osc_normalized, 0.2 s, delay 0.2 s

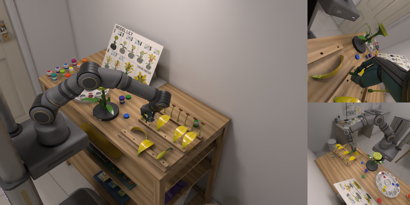R 445 -216 87, 18 -1 -98, -6 100 -2, 0, tips 19 35 103, 19 52 104, 5 29 64. Base. Camera -243 -942 1022, 54 55 -64, 71 -70 0

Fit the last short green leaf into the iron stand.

[-0.004, -0.173, 0.066, -0.204, 0.043, -0.205, 1.00, 0.000, 0.000, 0.000, 0.000, 0.000, 0.000, 0.000, 0.000, 0.000, 0.000, 0.000, 0.000]
